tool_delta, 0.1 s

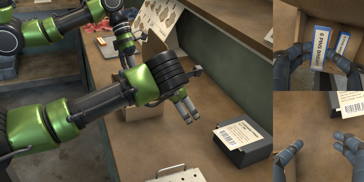R 139 431 497, 46 86 20, 28 7 -96, 60, tips 0 -39 145, 12 37 146, -12 38 146. L -25 443 726, 11 99 9, 40 4 -92, 24, tips 0 22 144, 12 -19 146, -12 -20 146. Base. Camera 554, 0 60 80, 100 0 0

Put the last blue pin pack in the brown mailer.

R500500500500500500501t500500500i500500500m500501500 L494522527498501516485t500481492i500518493m500515495 B500500500
